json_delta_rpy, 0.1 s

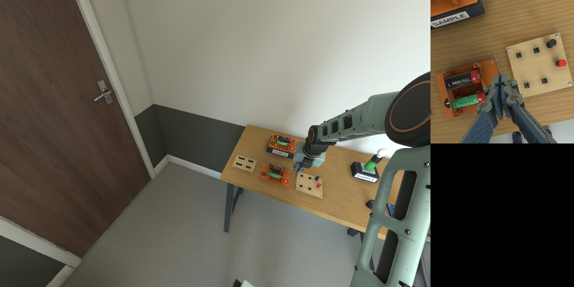R 613 121 93, 31 4 -95, 13 -99 0, 0. Base. Camera -9 180 699, 63 39 -67, 53 -85 0

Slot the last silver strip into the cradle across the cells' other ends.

{"arm": {"position": {"x": -2.1, "y": 11.4, "z": -1.7}, "rotation": {"roll": 0.4, "pitch": 0.2, "yaw": -0.2}}}
